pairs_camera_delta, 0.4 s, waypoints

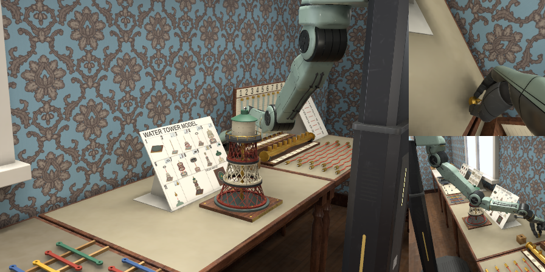R 113 100 2090, 10 85 52, -94 -8 33, 8, tips 19 37 148, 21 75 150, 8 52 81, -13 49 73. Base. Camera 1348, 1 -98 -22

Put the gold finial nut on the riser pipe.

position x=+1 y=-19 z=-5 rotation rx=-0.2 ry=-0.1 rz=-0.1 grip=-8 thumb thumb_x=+1 thumb_y=+5 thumb_z=-1 index index_x=+1 index_y=-4 index_z=-1 middle middle_x=+0 middle_y=+1 middle_z=-2 ring ring_x=+0 ring_y=+2 ring_z=-2 | base forward=+0 left=+0 turn_left=+0.0
